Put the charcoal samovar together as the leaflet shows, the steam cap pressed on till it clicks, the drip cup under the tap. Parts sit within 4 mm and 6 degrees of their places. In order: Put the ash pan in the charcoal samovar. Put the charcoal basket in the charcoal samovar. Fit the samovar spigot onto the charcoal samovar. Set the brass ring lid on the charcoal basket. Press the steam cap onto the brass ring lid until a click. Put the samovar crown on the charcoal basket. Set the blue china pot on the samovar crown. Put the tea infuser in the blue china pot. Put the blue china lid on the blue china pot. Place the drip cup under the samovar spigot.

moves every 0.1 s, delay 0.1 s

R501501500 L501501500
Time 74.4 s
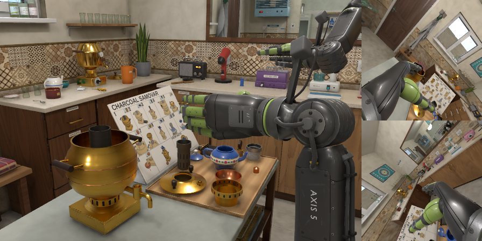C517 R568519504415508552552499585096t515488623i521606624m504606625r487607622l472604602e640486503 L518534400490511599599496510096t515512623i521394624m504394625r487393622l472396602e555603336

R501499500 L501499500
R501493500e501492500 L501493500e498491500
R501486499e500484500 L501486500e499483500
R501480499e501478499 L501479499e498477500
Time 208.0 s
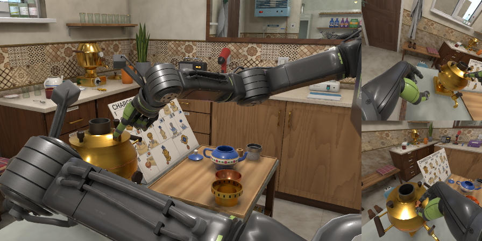C517 R462563439439579506507498600007t517532624i515562626m507545562r490543556l478542551e548540459 L450561370519557580597500477025t515480624i515426625m507456574r490460566l478461559e534546295

Rt500496500i500504500
Rt499486500i500514500m500499504r500498503l500498503
Rt499475500i500524500r500497504l500499503
Rt499467500i500531500m500500506r500498506l501498506
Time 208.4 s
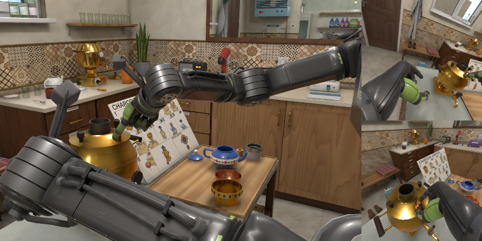C517 R462563439439579506507498600021t516522625i515573626m507544565r490542558l478541552e548540459 L450561370519557580597500477025t515480624i515426625m507456574r490460566l478461559e534546295

Rt499472499i500528498m500500506r500500504l501499503
Rt499482497m499500506r500500503
Rt500492498m499499505r500500502l500500502
Rr500500502
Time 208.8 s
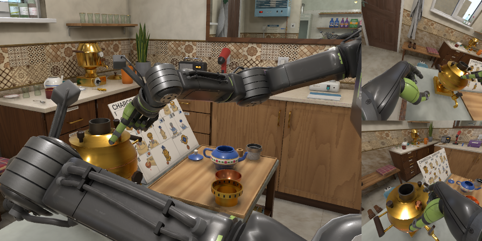C517 R462563439439579506507498600071t515489623i515604624m506544573r490540563l479540556e548540459 L450561370519557580597500477025t515480624i515426625m507456574r490460566l478461559e534546295

Rr500500502
Rr500500502l500500502
hold
hold
Rl501499501
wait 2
R505496500e498494501
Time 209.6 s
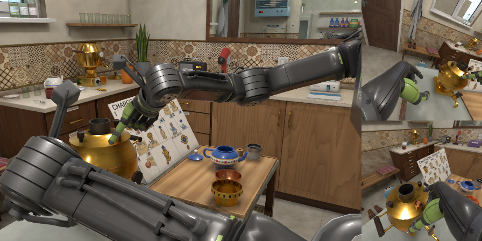C517 R462563439439579506507498600071t515488623i515605624m506543574r490540566l479539560e548540459 L450561370519557580597500477025t515480624i515426625m507456574r490460566l478461559e534546295

R508491500e497488506
R510488500e497486508
R512489501e498486510
R516496504500494500500e504496522
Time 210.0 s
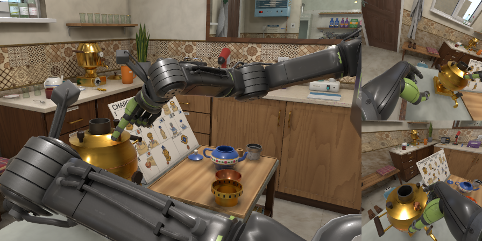C517 R465559439439579506507498600071t515488623i515605624m506543574r490540566l479539560e547535464 L450561370519557580597500477025t515480624i515426625m507456574r490460566l478461559e534546295

R521506509500487499500e512507536
R525514513499483499500e518513543
R526517514499481499500
R526518513500481499500
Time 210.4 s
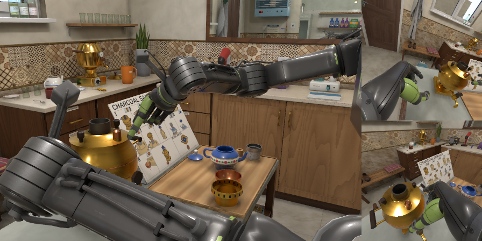C517 R474562442440580494487498599071t515488623i515605624m506543574r490540566l479539560e554540481 L450561371519557580597500477025t515480624i515426625m507456574r490460566l478461559e534545295

R526518513500481500500
R526518513500481500500
R526519513500481499500
R525519513500481499500
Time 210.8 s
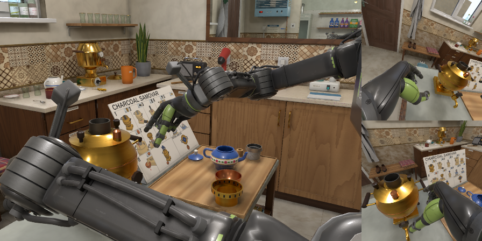C517 R484569446444580479463498593071t515488623i515605624m506543574r490540566l479539560e564544494 L450561370519557580597500477025t515480624i515426625m507456574r490460566l478461559e534545295

R525519514500481499500
R526518514500481500500
R526518513499481500500
R528520514499482499500
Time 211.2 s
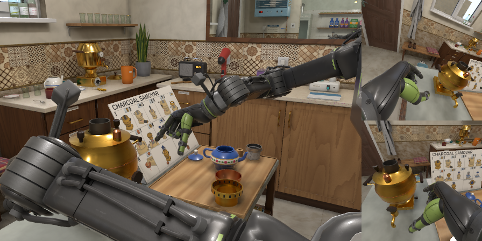C517 R494577451453581465439498579071t515488623i515605624m506543574r490540566l479539560e580546509 L450561371519557580597500477025t515480624i515426625m507456574r490460566l478461559e534546295

R532523515500484499500
R537527517500486500500
R541530519500488500500
R542530520500489500500
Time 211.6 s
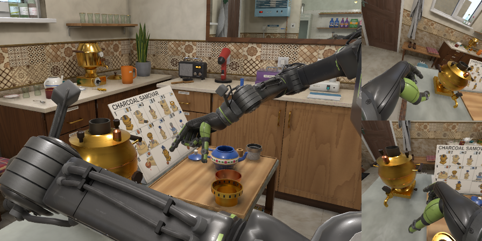C517 R508587457463581455421499562071t515488623i515605624m506543574r490540566l479539560e599544519 L450561371519557580597500477025t515480624i515426625m507456574r490460566l478461559e534546295

R543531520500489500500
R543531519500489499500
R542531518500490499500
R534525515500492500500
